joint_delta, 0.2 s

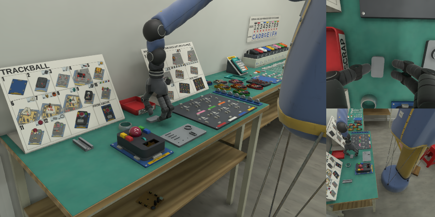R joints 93 39 -118 113 -65 -8 3, 648 -200 16, -1 -1 -100, -94 35 0, 50, tips 0 -35 163, 15 37 166, -15 37 166. Torso joints 739. Camera 165 733 483, 40 -83 -38, -90 -44 3

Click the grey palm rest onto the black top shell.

R494503497491506497489499t500497499i500496494m500496494 T509
